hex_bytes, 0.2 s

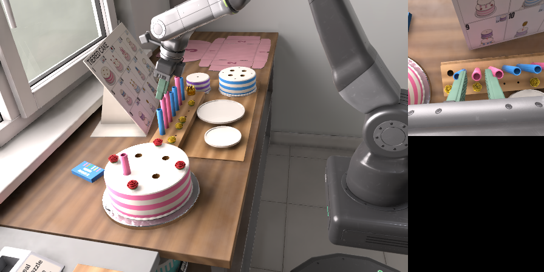R -155 458 984, -33 94 8, 23 0 97, 30. Base. Camera 612, -3 53 84, 100 6 0

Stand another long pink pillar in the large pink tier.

7AB8048E8800800800BA1800800800
